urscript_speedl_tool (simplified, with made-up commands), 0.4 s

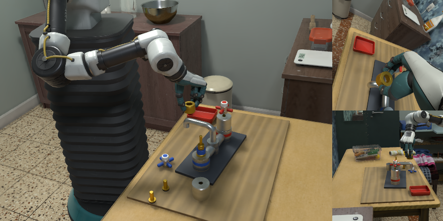R 38 513 919, 0 100 0, 76 0 65, 30, tips 15 24 124, 24 69 126, 6 68 126, -10 43 56, -22 41 51. Base. Camera 682, -3 50 87, 100 7 0

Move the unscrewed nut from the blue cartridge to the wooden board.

speedl(in_tool([0.159, 0.088, 0.105, 0.01, 0.00, 0.51]), a=5)
rq_move(214)
set_thumb([0.000, 0.000, 0.000])
set_index([0.000, 0.000, 0.000])
set_middle([0.000, 0.000, 0.000])
set_ring([0.000, 0.000, 0.000])
set_little([0.000, 0.000, 0.000])
set_base([0.000, 0.000, 0.000])
